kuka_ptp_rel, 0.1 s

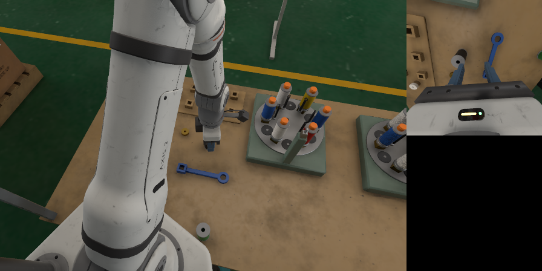R joints -15 33 131 -1 15 68, 436 100 924, 1 0 -100, -78 -62 0, 47. Torso joints 611. Base. Camera 118 -116 1605, 40 31 -86, 60 -80 -1

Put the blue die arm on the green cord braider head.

PTP_REL {A1 -2.74, A2 1.75, A3 2.48, A4 -0.64, A5 -4.22, A6 6.21}
